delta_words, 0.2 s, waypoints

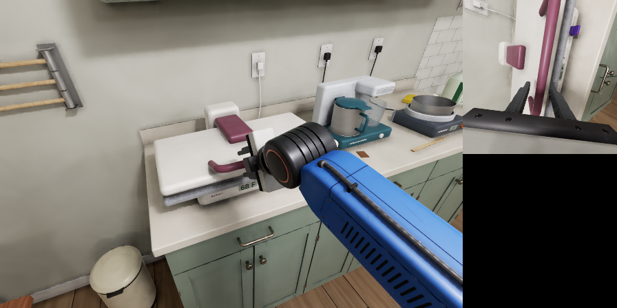R 21 361 503, -28 59 76, 21 81 -55, 50. Camera 540, -3 55 84, 100 5 0

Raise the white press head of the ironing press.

R left 3 down 5 away 5 tipaway 0
